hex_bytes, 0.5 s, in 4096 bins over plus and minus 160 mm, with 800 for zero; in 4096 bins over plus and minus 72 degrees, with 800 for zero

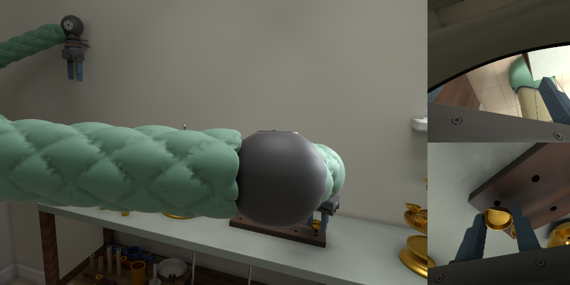R 340 441 807, 19 96 20, -72 0 70, 33. L -597 69 1303, 0 100 0, 66 0 -75, 110. Base. Camera 500, 1 24 97, 100 -6 0

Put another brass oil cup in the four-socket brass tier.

81EB663CC8BA7FDA99FFF7F87FA7FF800800800000800800800
